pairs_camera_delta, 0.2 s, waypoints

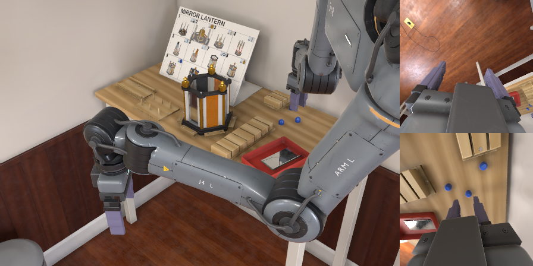R 351 -101 1570, 2 82 58, 76 -39 52, 34. L -164 164 929, 3 81 58, 5 -59 81, 94. Base. Camera 917, -3 -81 -58

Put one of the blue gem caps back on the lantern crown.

R: position x=+8 y=+22 z=+17 rotation rx=+0.1 ry=-3.0 rz=-2.7 | L: position x=+0 y=+0 z=+0 | base forward=+0 left=+0 turn_left=+0.0
